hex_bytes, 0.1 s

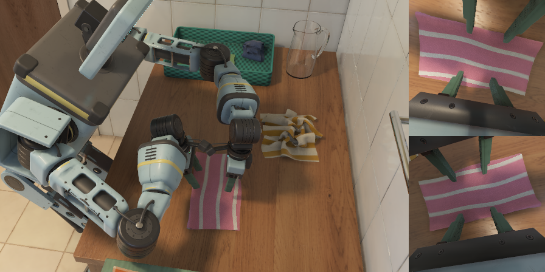R -21 970 821, 39 92 -4, -10 -1 -100, 60. L 77 971 810, -16 99 2, 9 0 100, 60. Base. Camera 1021, 0 70 72, 100 0 0

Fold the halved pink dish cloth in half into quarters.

8047FB80180080080074B8008008007FE802806755800800800
